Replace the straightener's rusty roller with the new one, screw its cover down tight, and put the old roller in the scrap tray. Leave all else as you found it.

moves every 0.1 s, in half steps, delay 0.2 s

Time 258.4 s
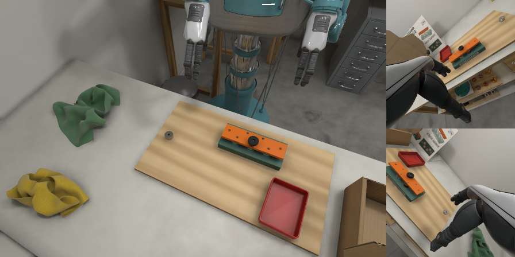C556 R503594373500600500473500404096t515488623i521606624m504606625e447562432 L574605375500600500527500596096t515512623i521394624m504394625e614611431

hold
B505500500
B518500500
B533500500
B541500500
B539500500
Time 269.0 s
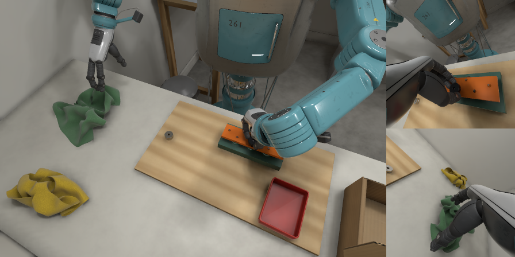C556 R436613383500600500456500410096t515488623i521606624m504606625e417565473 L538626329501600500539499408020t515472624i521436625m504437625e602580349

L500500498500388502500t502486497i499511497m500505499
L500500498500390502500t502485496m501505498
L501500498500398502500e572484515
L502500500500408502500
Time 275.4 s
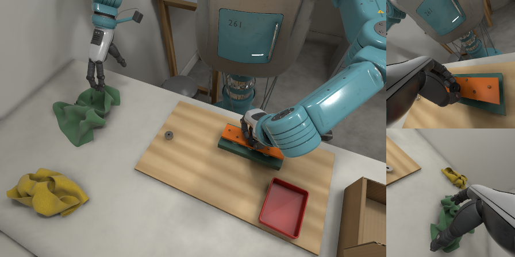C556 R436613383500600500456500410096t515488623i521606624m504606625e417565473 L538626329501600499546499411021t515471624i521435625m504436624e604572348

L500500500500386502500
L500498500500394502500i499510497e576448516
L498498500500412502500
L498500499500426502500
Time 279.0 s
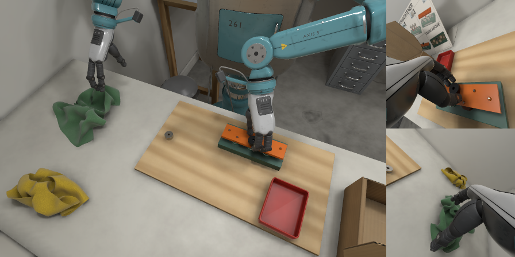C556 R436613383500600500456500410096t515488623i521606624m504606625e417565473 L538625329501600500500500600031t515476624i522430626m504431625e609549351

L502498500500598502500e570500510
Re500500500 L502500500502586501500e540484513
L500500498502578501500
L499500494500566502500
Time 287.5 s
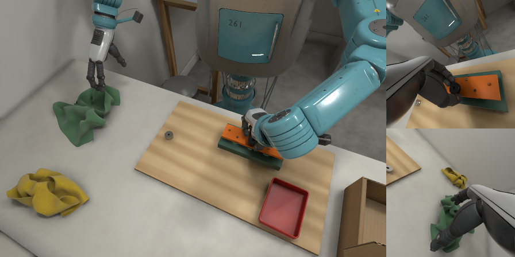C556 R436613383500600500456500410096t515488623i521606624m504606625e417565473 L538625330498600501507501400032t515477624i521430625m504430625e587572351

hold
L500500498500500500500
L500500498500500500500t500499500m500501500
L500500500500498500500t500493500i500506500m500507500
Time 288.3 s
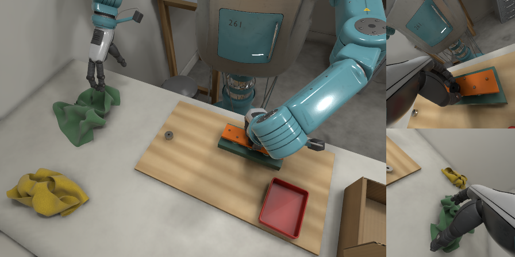C556 R436613383500600500456500410096t515488623i521606624m504606625e417565473 L538625329500600500506500400022t515473625i521435626m504436626e588572351

L500500500500412500500i500508497m500503498
L500500500500392500500t502488497i499508498m500504499e628492491
L500498502500386502500
L500498502500386502500t502488497i499509498e616476511
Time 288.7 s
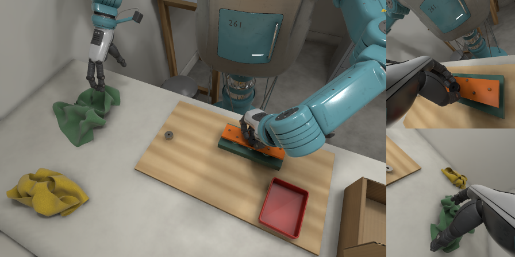C556 R436613383500600500456500410096t515488623i521606624m504606625e417565473 L538626329501600500552499415021t514471624i522434625m504436624e607571348

L500498500499386502500t503485496i499510497e595458516
L498498500499400502500e560440516
L498498500500420502500
L498498499500432502500
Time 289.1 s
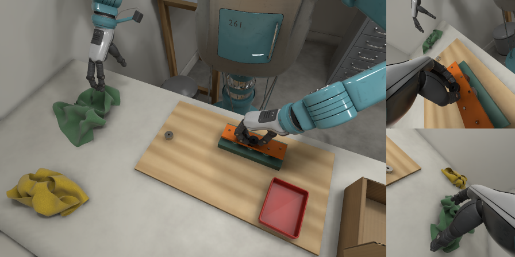C556 R436613383500600500456500410096t515488623i521606624m504606625e417565473 L538625329501600499598499481020t514471624i521435625m504436624e626563351

L500498498500436502500
L500498500500438502500e494458508
L498500500502438500500e496492501
L498498500502436500500
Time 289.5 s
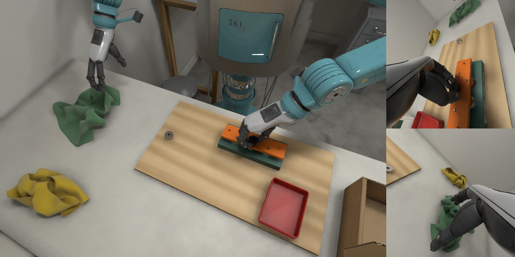C556 R436613383500600500456500410096t515488623i521606624m504606625e417565473 L538625329500600499595500530020t515471624i521435625m504436624e627551353

L500498500500428500500
L498498499498412500500
L498498499498398500500
L500498498500390500500e419504487
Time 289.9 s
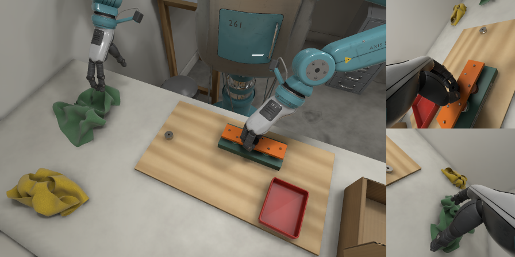C556 R436613383500600500456500410096t515488623i521606624m504606625e417565473 L538625330501600500569499573020t514470624i521435625m504436625e623553352

L500498498500386500500
L500498498500384498500e394506497
L500498498500384498500
L500498498500386498500e403520507
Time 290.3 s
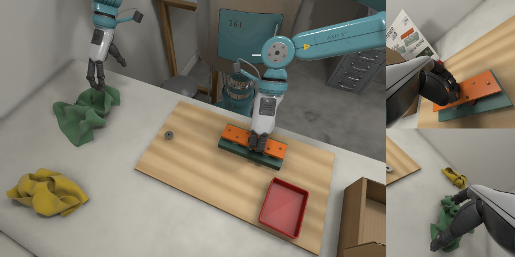C556 R436613383500600500456500410096t515488623i521606624m504606625e417565473 L538625330499600501496499600020t514471624i521435625m504436624e604554350

L500498498500386498500
L502498500500384498500e420516518
L502498500501402498500e433500521
L500498502501446498500
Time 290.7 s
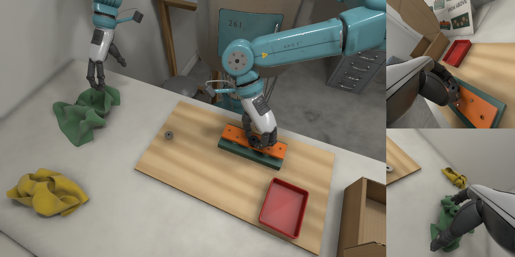C556 R436613383500600500456500410096t515488623i521606624m504606625e417565473 L538625329500600500423500564020t514471624i521435625m504436625e586558352

L500498502500482500500
Lt504487497i500508498m501503499
Lt503490498i500506499m500502499
L502498500t502494499i500504499m500501500
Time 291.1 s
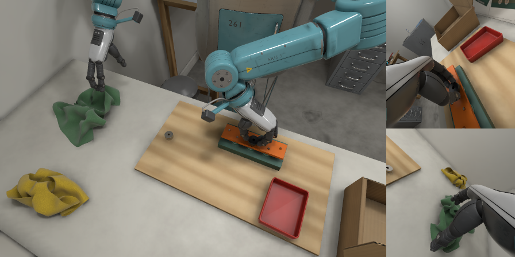C556 R436613383500600500456500410096t515488623i521606624m504606625e417565473 L538625329500600500406500534020t514471624i521435625m504436625e581558353

L502498500502504500500t500499500i499501500m499500500
L502500500500510500500t499501500i499500500m500499500
L500500500500520500500i500499500m500498500
L500500500500542500500t500501499i500498499m500497500e520480497
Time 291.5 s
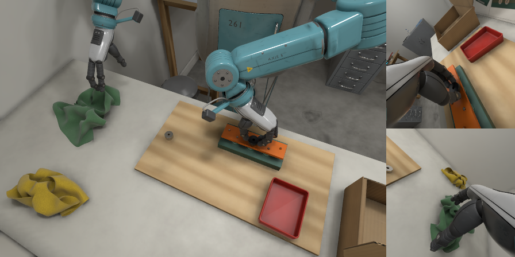C556 R436613383500600500456500410096t515488623i521606624m504606625e417565473 L538625329500600500407500536022t515472625i521434625m503436625e582558353

L500500500500576500500t500502499i500497499m500497500
L500500500500602500500t500503500i500497500m500497500
L500500500500610500500t500502500i500499500e580466491
L500500500500612500500t500502500m500498500
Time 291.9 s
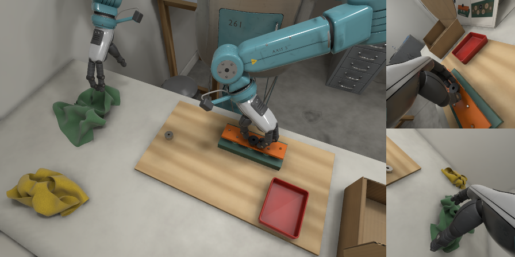C556 R436613383500600500456500410096t515488623i521606624m504606625e417565473 L538625329500600500429500571027t514474624i521432625m504433625e590553352

L500500502502612500500i500500501
L502500501502612500500m500499500e599490500
L502500500502612501500t501500500i500499500
L500500500500608502500e591502509
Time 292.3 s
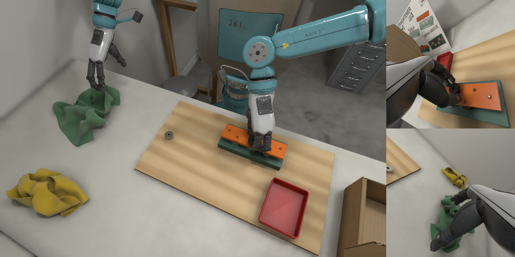C556 R436613383500600500456500410096t515488623i521606624m504606625e417565473 L538625329501600500505500600031t514476624i521430625m504431625e609549351

L500500500500596502500m500499501
L502500500502586501500e536482514
L501500498502576501500
L499498494500564502500
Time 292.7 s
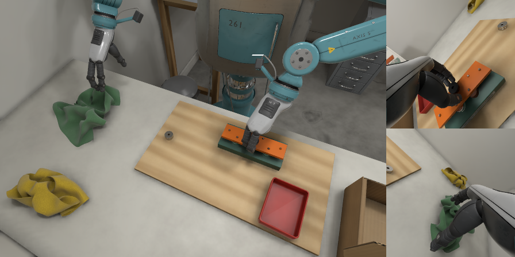C556 R436613383500600500456500410096t515488623i521606624m504606625e417565473 L538625330501600500572499569032t515476624i521430625m504430625e623548353

L499500494500558502500e517536494
L499500496500558500500e528572489
L501500498500564500500
L502500500500572500500
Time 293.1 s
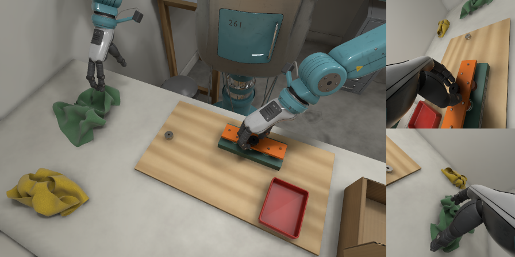C556 R436613383500600500456500410096t515488623i521606624m504606625e417565473 L538625330500600500596500528032t515476624i521430625m504429626e627554352

L500500500500578500500
L500502500500590500500
L500502500500604500500
L498500500500612500500e398524488
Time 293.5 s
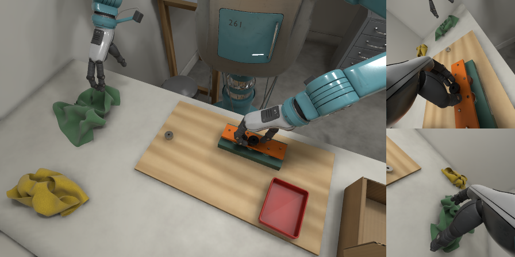C556 R436613383500600500456500410096t515488623i521606624m504606625e417565473 L538625329500600500597500475032t515476624i521430625m504429626e623567350

L498500500500614500500
L498500500498614500500
L500502500498612499500e366498516
L500500500497580497500
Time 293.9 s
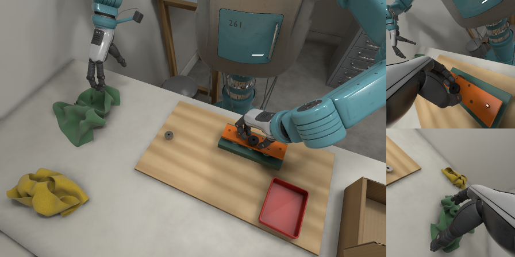C556 R436613383500600500456500410096t515488623i521606624m504606625e417565473 L538625329499600501548501412032t515476624i521430625m504429626e599572348

L500498498497536497500
L501500498
hold
hold
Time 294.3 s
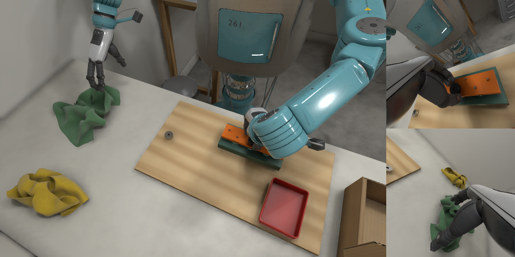C556 R436613383500600500456500410096t515488623i521606624m504606625e417565473 L538625330499600501504501400032t515476624i521430625m504429626e587571351

hold
L500500500500498500500t500497500i500503500m501505499
L500500500500494500500t500491500i500508500m501510499
L500500500500482500500t500492501i500508501m500505500
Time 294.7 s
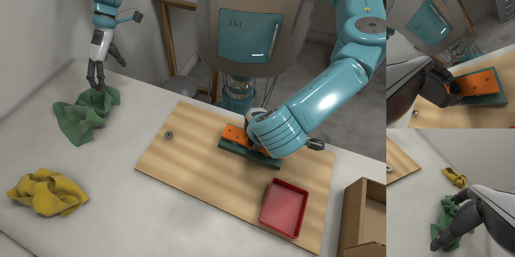C556 R436613383500600500456500410096t515488623i521606624m504606625e417565473 L538625330500600500504500400032t515476624i521430625m504429626e587571351

L500500500500466500500t500497500i500500499m500499500
L502500500500434500500t501492497i500501498m500499499
L502502500500404500500t502489496i500504498m500501499e612496485
L502500500500390500500t502491497i500504499
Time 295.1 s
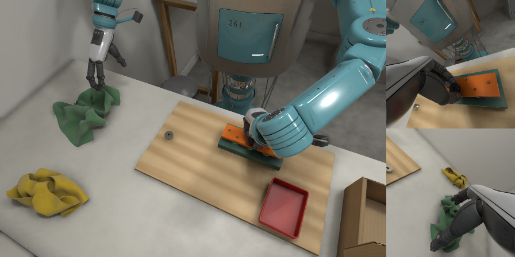C556 R436613383500600500456500410096t515488623i521606624m504606625e417565473 L538625329500600500523500403024t514473625i521434625m504434625e596572349

L500498502500386502500t502492498i499506499m500502499e620482503
L498498500500386502500t502491498i499507498
L500498500500390502500t502490497m500502499e582448517
L500498500499406502500t502487497i500510498m500504499
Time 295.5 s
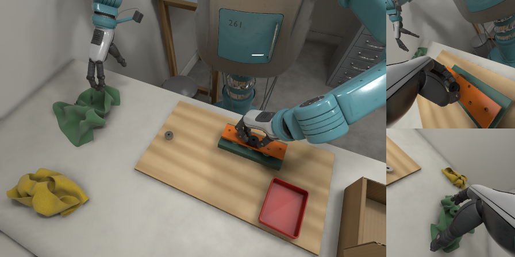C556 R436613383500600500456500410096t515488623i521606624m504606625e417565473 L538625329501600499586499449021t515471624i521434625m504435624e620568349

L500498500499424502500
L498498500500432502500e505434513
L500498500502436501500t502486496m500504499e495438512
L500500502502438501500e498474507
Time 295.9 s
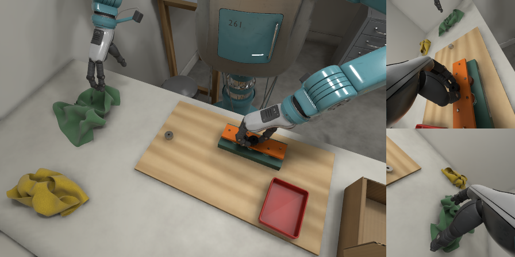C556 R436613383500600500456500410096t515488623i521606624m504606625e417565473 L538625329501600499599499511020t515471624i522435625m504436624e627554352

L500500500500438500500e502508500
L500500500500436500500e502530493
L500498500500420500500e481534488
L500500498500400500500
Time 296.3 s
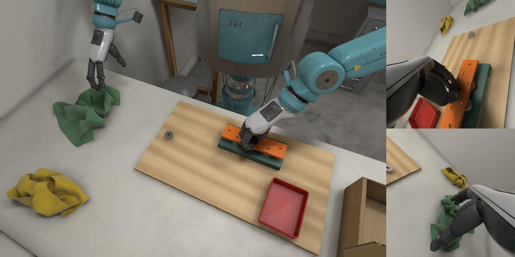C556 R436613383500600500456500410096t515488623i521606624m504606625e417565473 L538625330501600500584499554020t514470624i522435625m504436625e627553352

L500498498500388500500
L500498498498384500500e402504487
L500500498500384498500e393498493
L500498498500384498500t503486496i499510497e393494501
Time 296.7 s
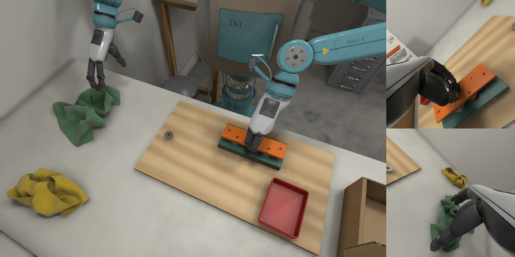C556 R436613383500600500456500410096t515488623i521606624m504606625e417565473 L538625330499600501527499596020t515470624i522435625m504436625e614557349

L500498498500384498500
L500498498500384498500
L502500500501386498500e413514515
L502500500501388498500e417494522
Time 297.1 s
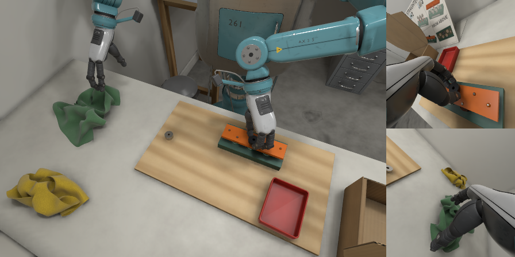C556 R436613383500600500456500410096t515488623i521606624m504606625e417565473 L538625329499600500446500584020t514471624i521435625m504437625e593559350

L500498500501422498500e445488520
hold
L502498501500492500500
L500498502500498500500
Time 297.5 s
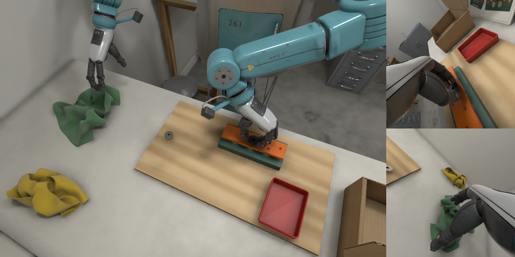C556 R436613383500600500456500410096t515488623i521606624m504606625e417565473 L538625329500600500406500535020t515471624i521435625m504437625e581558353

L500498500
hold
Lt503487497i499507498
L500498500500502500500t501495499i500503499m500501500
L500498500500506500500t500501500i500499500m500499500
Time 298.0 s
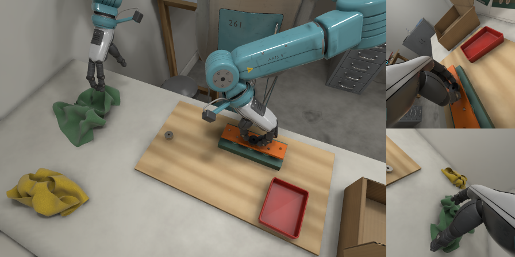C556 R436613383500600500456500410096t515488623i521606624m504606625e417565473 L538625329500600500406500534020t515471624i521435625m504437624e581558353

L502500500500516500500t500501500i500499500
L500500500500528500500t500502500i500499500m500498500
L500500500500558500500t500502500i500498500m500497500
L500500500500590500500t500503500i500497500m500496500e553468491
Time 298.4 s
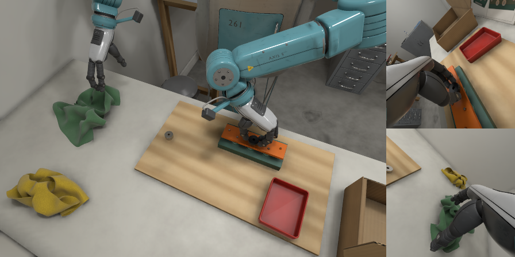C556 R436613383500600500456500410096t515488623i521606624m504606625e417565473 L538625329500600500409500541024t515473624i521434625m504436625e583557353

L502500500500608500500
L500500502500612500500i500499500m500497500
L500498502500612500500i500499500e589480495
L500500500502614500500
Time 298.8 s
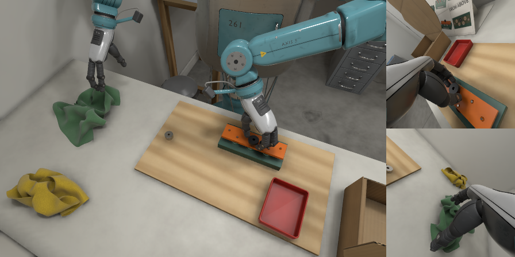C556 R436613383500600500456500410096t515488623i521606624m504606625e417565473 L538625329500600500454500589029t515476624i521431625m504432625e597551351

L500500500502614501500e602492504
L502502500502612501500m500499500
L502498500500602502500e575500510
L500500500500588502500e548490513
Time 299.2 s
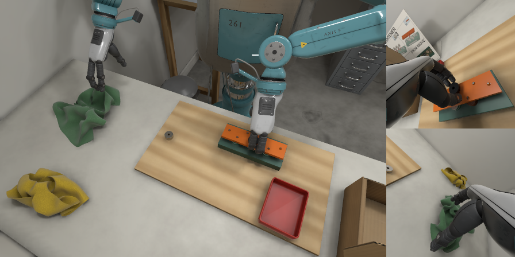C556 R436613383500600500456500410096t515488623i521606624m504606625e417565473 L538625330501600500536500593031t515476624i521430625m504430625e617549352

L500500498502580501500
L501500496500572500500
L501500496500562502500e518522498
L499500496500558502500e523552492
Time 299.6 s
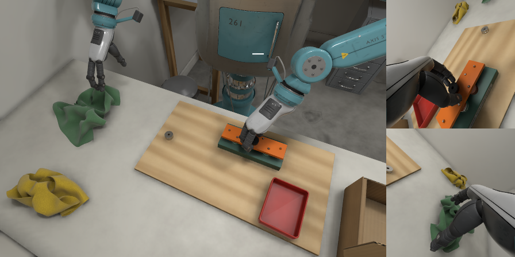C556 R436613383500600500456500410096t515488623i521606624m504606625e417564473 L538625330501600500585499552031t515476624i521430625m504430625e625547354

L500500498500562500500e516574488
L501498498500570498500
L500500500500576500500
L498502500500584502500
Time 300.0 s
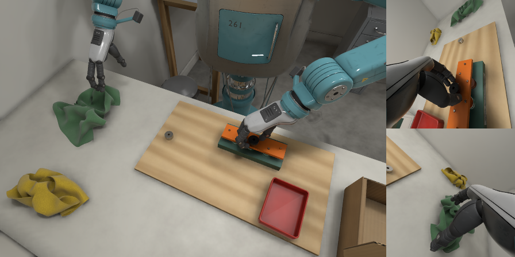C556 R436613383500600500456500410096t515488623i521606624m504606625e417565473 L538625329501600500599499510031t515476624i521430625m504430625e628560352

L500502500500598500500
L500500500500610500500e406528486
L498500500500614500500
L498500500498614500500
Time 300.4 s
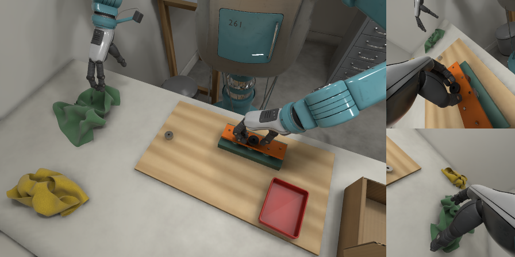C556 R436613383500600500456500410096t515488623i521606624m504606625e417565473 L539625329500600500585500447031t515476624i521430625m504430625e615570348

L500502500498614499500
L500500502499598496500e382494521
L499500502499554496500
hold
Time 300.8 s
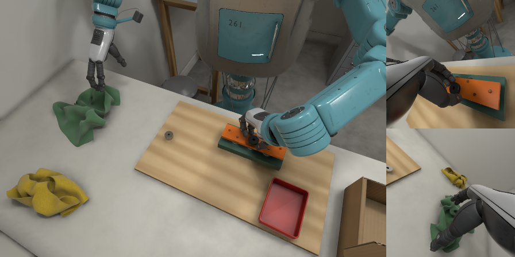C556 R436613383500600500456500410096t515488623i521606624m504606625e417565473 L538625330498600501518501402031t515476624i521430625m504430625e589572350

L503500497498502499500
hold
hold
hold
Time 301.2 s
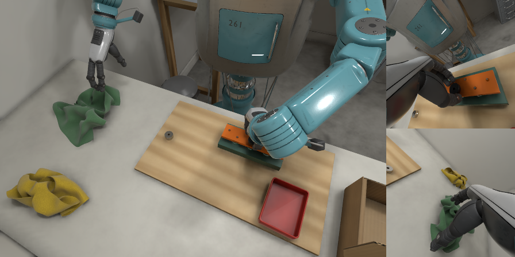C556 R436613383500600500456500410096t515488623i521606624m504606625e417565473 L538625330499600501503501400032t515477624i521430625m504430625e587571351

L500500498
hold
L500500498
hold
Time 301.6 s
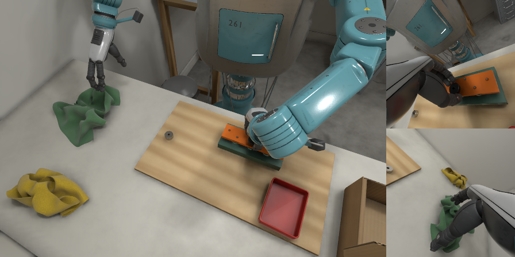C556 R436613383500600500456500410096t515488623i521606624m504606625e417565473 L538625329500600501504501400032t515477624i521430625m504430625e586571351

hold
L500500500500498500500t500498500i500501500m500501500
L500500500500492500500t500493500i500506500m500506500
L500500500500482500500t500492500i500508500m500508500
L500500500500468500500t500496499i500502500m501501500
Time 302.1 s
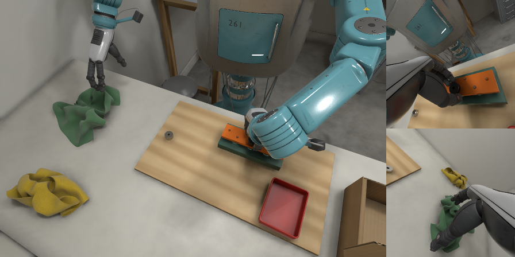C556 R436613383500600500456500410096t515488623i521606624m504606625e417565473 L538625329500600500506500400028t515475624i521432625m504431625e587571351

L502502500498436500500t501491498i499504499m501500500
L502502500498404500500t502487496i499507497m500500499e616494484
L502500500500388500500i499508497m500502499
L500500500502386501500t502488496i499509497m500503499
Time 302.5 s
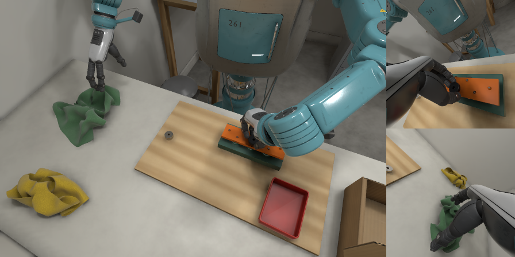C556 R436613383500600500456500410096t515488623i521606624m504606625e417565473 L538625329500600499549499413022t515470624i521434625m504434625e602571348

L500498500500386502500t502487496i499511497m500504499e608474513
L500498500499388502500e584446516
L498498500500406502500m500503499
L500498498501424504500e526440514
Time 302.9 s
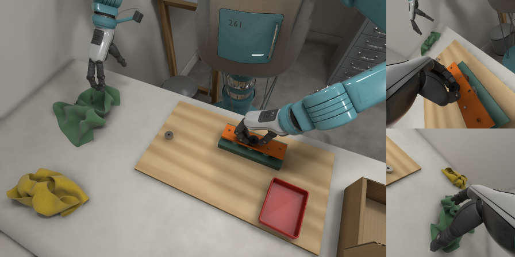C556 R436613383500600500456500410096t515488623i521606624m504606625e417565473 L539625329502600499597498477020t515470624i521434625m504435624e624565350

L500498498500432502500
L500498500500436500500
L500500500500438500500e489458507
Re500504498 L500500500500438500500e496496501
